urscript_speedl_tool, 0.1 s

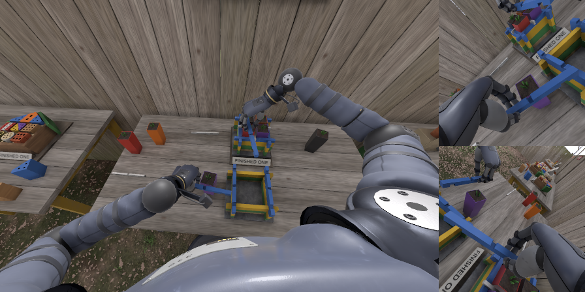R 129 460 426, 0 100 -1, -100 0 -8, 9, tips 16 35 124, 24 59 125, 7 59 125, -10 42 56, -22 42 51. L -94 528 198, 0 100 0, -23 0 -97, 9, tips 15 -34 124, 24 -58 125, 5 -58 125, -10 -43 55, -22 -42 51. Base. Camera 701, 0 82 58, 100 0 0

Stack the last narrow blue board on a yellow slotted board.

speedl(in_tool([0.000, 0.000, 0.000, 0.01, 0.00, -1.11]), a=5) # right
rq_move(255) # right
set_thumb([0.000, 0.000, 0.000]) # right
set_index([0.000, 0.000, 0.000]) # right
set_middle([0.000, 0.000, 0.000]) # right
set_ring([0.000, 0.000, 0.000]) # right
set_little([0.000, 0.000, 0.000]) # right
speedl(in_tool([0.167, -0.113, -0.118, 0.05, 0.00, -0.12]), a=5) # left
rq_move(255) # left
set_thumb([0.000, 0.000, 0.000]) # left
set_index([0.000, 0.000, 0.000]) # left
set_middle([0.000, 0.000, 0.000]) # left
set_ring([0.000, 0.000, 0.000]) # left
set_little([0.000, 0.000, 0.000]) # left
set_base([0.000, 0.000, 0.00])
